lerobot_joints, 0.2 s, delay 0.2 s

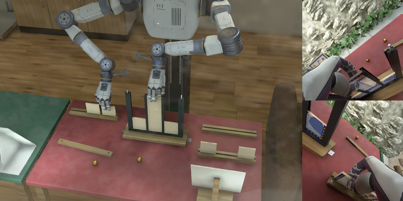R joints 52 69 -100 123 6 -54 90, 413 -276 75, 1 -1 -100, 100 0 1, 3, tips 15 37 124, 24 55 126, 6 55 126, -10 43 56, -22 42 51. L joints 91 19 -106 114 46 -83 104, 499 -4 250, 3 2 -100, -100 -1 -3, 18, tips 15 -31 124, 24 -64 125, 6 -63 126, -10 -42 59, -22 -41 54. Torso joints 823. Base. Camera 1880 337 1419, -74 -19 -64, -22 97 -4
{"right_j1.pos": 51.6, "right_j2.pos": 68.7, "right_j3.pos": -99.8, "right_j4.pos": 122.5, "right_j5.pos": 6.5, "right_j6.pos": -53.8, "right_j7.pos": 89.6, "right_grip.pos": 3, "right_thumb_x.pos": 14.7, "right_thumb_y.pos": 36.6, "right_thumb_z.pos": 124.4, "right_index_x.pos": 23.7, "right_index_y.pos": 54.6, "right_index_z.pos": 125.9, "right_middle_x.pos": 6.0, "right_middle_y.pos": 54.5, "right_middle_z.pos": 125.7, "right_ring_x.pos": -9.8, "right_ring_y.pos": 42.8, "right_ring_z.pos": 55.6, "right_little_x.pos": -21.7, "right_little_y.pos": 41.6, "right_little_z.pos": 50.5, "left_j1.pos": 91.5, "left_j2.pos": 18.6, "left_j3.pos": -106.1, "left_j4.pos": 113.8, "left_j5.pos": 46.0, "left_j6.pos": -83.2, "left_j7.pos": 103.6, "left_grip.pos": 18, "left_thumb_x.pos": 15.0, "left_thumb_y.pos": -30.9, "left_thumb_z.pos": 124.3, "left_index_x.pos": 24.3, "left_index_y.pos": -63.5, "left_index_z.pos": 125.4, "left_middle_x.pos": 6.4, "left_middle_y.pos": -63.3, "left_middle_z.pos": 125.6, "left_ring_x.pos": -9.9, "left_ring_y.pos": -41.8, "left_ring_z.pos": 58.9, "left_little_x.pos": -21.9, "left_little_y.pos": -40.7, "left_little_z.pos": 53.7, "t1.pos": 822.6, "forward.pos": 0.0, "left.pos": 0.0, "turn_left.pos": 0.0}

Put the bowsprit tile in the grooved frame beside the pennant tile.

{"right_j1.pos": 51.6, "right_j2.pos": 68.6, "right_j3.pos": -99.8, "right_j4.pos": 122.5, "right_j5.pos": 6.4, "right_j6.pos": -53.8, "right_j7.pos": 89.6, "right_grip.pos": 0, "right_thumb_x.pos": 15.8, "right_thumb_y.pos": 45.4, "right_thumb_z.pos": 121.1, "right_index_x.pos": 23.0, "right_index_y.pos": 49.8, "right_index_z.pos": 124.4, "right_middle_x.pos": 6.3, "right_middle_y.pos": 50.4, "right_middle_z.pos": 124.2, "right_ring_x.pos": -9.9, "right_ring_y.pos": 42.6, "right_ring_z.pos": 55.6, "right_little_x.pos": -21.3, "right_little_y.pos": 41.2, "right_little_z.pos": 51.4, "left_j1.pos": 92.0, "left_j2.pos": 18.7, "left_j3.pos": -105.6, "left_j4.pos": 114.1, "left_j5.pos": 46.6, "left_j6.pos": -83.6, "left_j7.pos": 103.3, "left_grip.pos": 18, "left_thumb_x.pos": 15.1, "left_thumb_y.pos": -31.0, "left_thumb_z.pos": 124.7, "left_index_x.pos": 24.2, "left_index_y.pos": -62.6, "left_index_z.pos": 125.4, "left_middle_x.pos": 6.5, "left_middle_y.pos": -63.6, "left_middle_z.pos": 125.5, "left_ring_x.pos": -9.8, "left_ring_y.pos": -41.3, "left_ring_z.pos": 64.5, "left_little_x.pos": -21.3, "left_little_y.pos": -39.5, "left_little_z.pos": 58.9, "t1.pos": 822.6, "forward.pos": 0.0, "left.pos": 0.0, "turn_left.pos": 0.0}
